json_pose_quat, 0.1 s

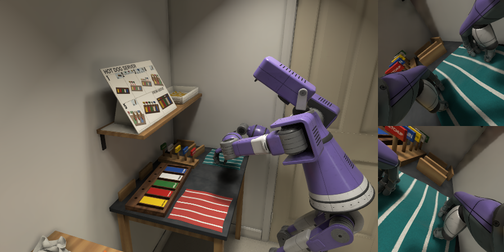R 601 -272 17, 0 0 -100, 100 9 0, 28, tips 15 25 125, 20 69 126, 4 67 126, -12 65 122. L 555 -120 17, 0 0 -100, -100 -3 0, 26, tips 15 -27 125, 21 -71 126, 4 -66 126, -12 -65 122. Base. Camera -151 1131 792, 58 -74 -34, -79 -61 -2
{"right": {"position": [0.601, -0.272, 0.017], "rotation": [0.000, 0.675, 0.737, -0.001], "gripper": 0.028, "thumb": [0.015, 0.025, 0.125], "index": [0.020, 0.069, 0.126], "middle": [0.004, 0.067, 0.126], "ring": [-0.012, 0.065, 0.122]}, "left": {"position": [0.555, -0.120, 0.017], "rotation": [0.001, 0.718, -0.696, -0.001], "gripper": 0.026, "thumb": [0.015, -0.027, 0.125], "index": [0.021, -0.071, 0.126], "middle": [0.004, -0.066, 0.126], "ring": [-0.012, -0.065, 0.122]}, "base": [0.000, 0.000, 0.000]}

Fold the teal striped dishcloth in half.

{"right": {"position": [0.600, -0.272, 0.020], "gripper": 0.023, "thumb": [0.015, 0.029, 0.125], "index": [0.021, 0.065, 0.126], "middle": [0.004, 0.065, 0.126], "ring": [-0.012, 0.066, 0.122]}, "left": {"position": [0.555, -0.120, 0.021], "rotation": [0.001, 0.718, -0.696, -0.002], "gripper": 0.024, "thumb": [0.015, -0.028, 0.124], "index": [0.021, -0.068, 0.126], "middle": [0.004, -0.065, 0.126], "ring": [-0.012, -0.066, 0.122]}}
